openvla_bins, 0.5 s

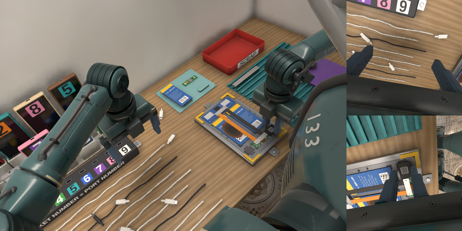R 269 26 734, 16 63 76, 64 52 -57, 24. L -87 67 657, 16 63 76, 76 -57 32, 110. Base. Camera 655, -16 -63 -76

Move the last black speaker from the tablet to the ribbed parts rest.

130 132 133 128 128 128 55 128 128 128 128 128 128 255 128 128 128
